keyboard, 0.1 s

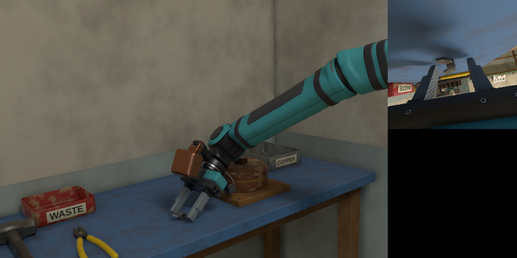R -43 387 941, -56 64 -53, 69 0 -72, 50. Base. Camera 405, -1 19 98, 100 4 0

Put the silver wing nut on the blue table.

> x40
